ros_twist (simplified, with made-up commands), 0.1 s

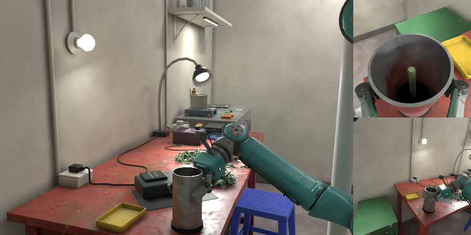R 704 71 96, 40 80 -45, 89 -45 0, 74. Camera 462 796 413, 33 -93 -16, -94 -34 0

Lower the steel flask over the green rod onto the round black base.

twist: {linear: {x: 0.000, y: 0.000, z: 0.000}, angular: {x: 0.00, y: 0.00, z: 0.00}}
gripper: {position: 0.096}
